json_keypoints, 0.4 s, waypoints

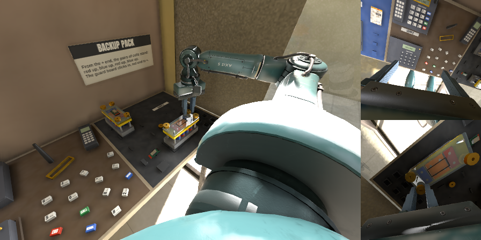R 343 -467 99, 1 0 -100, 46 89 0, 22. L 467 105 283, 0 0 -100, 0 -100 0, 110. Base. Head -53 39. Camera 81 -68 435, 47 -62 -63, -80 -61 0
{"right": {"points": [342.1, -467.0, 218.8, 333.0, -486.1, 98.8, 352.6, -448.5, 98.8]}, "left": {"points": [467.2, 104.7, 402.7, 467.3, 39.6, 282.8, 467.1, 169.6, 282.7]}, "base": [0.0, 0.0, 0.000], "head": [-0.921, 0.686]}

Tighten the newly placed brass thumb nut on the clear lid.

{"right": {"points": [342.6, -467.1, 218.9, 327.1, -470.2, 98.9, 358.8, -464.4, 98.9]}, "left": {"points": [467.1, 104.7, 403.0, 467.2, 39.6, 283.1, 467.0, 169.6, 283.0]}, "base": [0.2, 0.0, 0.000]}
